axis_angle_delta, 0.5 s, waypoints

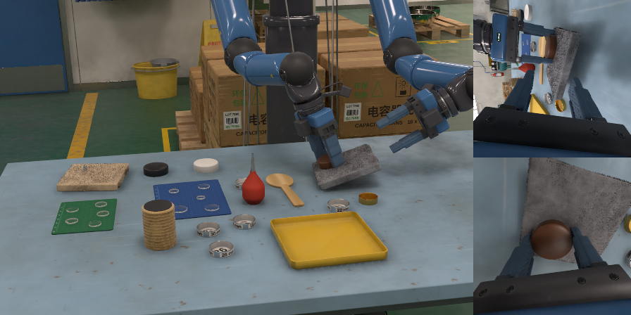R 553 77 846, -2 33 -94, 88 45 14, 59. L 567 208 904, 5 -86 -50, -3 50 -87, 55. Base. Camera 2040 -29 1372, -94 -7 -33, -6 100 -3

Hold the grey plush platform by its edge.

right position: 0.1 -1.0 0.6; rotation: 1.00 0.07 0.00 10.3; gripper: 4.9
left position: 0.3 -5.8 -3.4; rotation: 0.22 0.03 0.98 0.1
base: 0.0 0.0 0.0
